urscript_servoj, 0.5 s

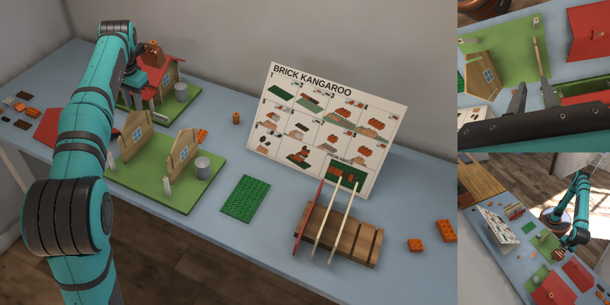R joints -40 10 87 0 84 32, 592 452 216, 0 0 -100, -15 99 0, 28. Base. Camera 51 -311 977, 54 41 -74, 60 -80 0
servoj([-0.7052, 0.1676, 1.5135, -0.0019, 1.4577, 0.5511])
rq_move(190)
set_base([0.000, 0.000, 0.0000])

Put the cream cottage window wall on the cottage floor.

servoj([-0.5033, 0.0640, 1.6170, 0.0017, 1.4591, 0.3410])
